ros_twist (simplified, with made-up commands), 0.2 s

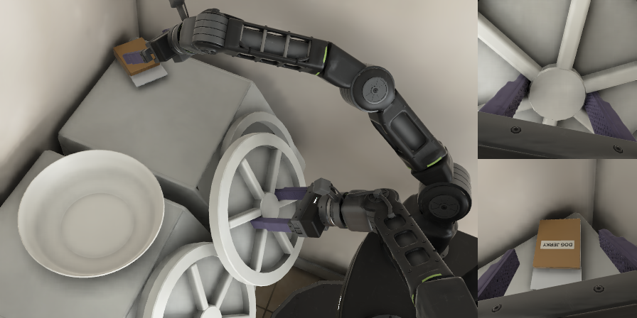R 809 -225 1166, 69 -25 -68, -35 -93 -2, 110. L 413 8 1081, 79 0 -62, -11 -98 -14, 77. Camera 361 523 2043, 13 -53 -84, -92 -38 9

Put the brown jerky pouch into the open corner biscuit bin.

right_twist: {linear: {x: 0.086, y: -0.029, z: -0.083}, angular: {x: -0.02, y: 0.02, z: 0.02}}
right_gripper: {position: 0.110}
left_twist: {linear: {x: 0.054, y: 0.201, z: 0.078}, angular: {x: 0.00, y: 0.00, z: 0.00}}
left_gripper: {position: 0.055}
